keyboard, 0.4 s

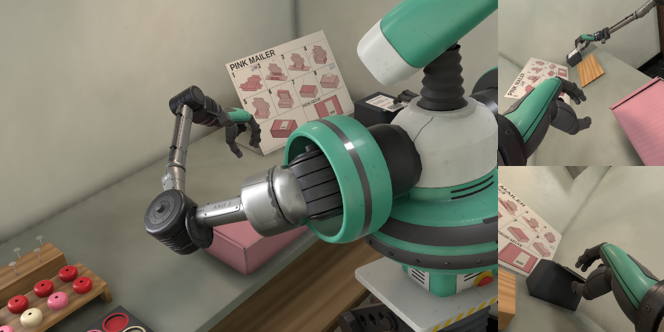R 409 733 1555, -41 31 86, -13 -95 29, 28, tips 15 25 124, 24 68 125, 6 68 125, -10 40 66, -21 39 60. L -65 632 1187, 15 98 13, -74 20 -65, 34, tips 15 -22 124, 23 -71 126, 7 -71 125, -10 -40 66, -21 -39 60. Base. Camera 808, -5 50 86, 100 9 0

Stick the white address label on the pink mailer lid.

R> x10 thumb 1 5 0 index 0 -6 0 middle 0 -5 0
